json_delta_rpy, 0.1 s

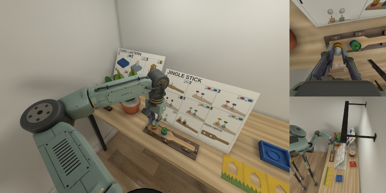R 627 -48 77, 0 0 -100, -67 -74 0, 23. Base. Camera 242 0 546, 78 0 -62, 0 -100 0

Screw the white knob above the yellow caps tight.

{"arm": {"position": {"x": 0.0, "y": 0.6, "z": -0.1}, "rotation": {"roll": 0.0, "pitch": 0.0, "yaw": -10.9}, "grip": 0.13}}
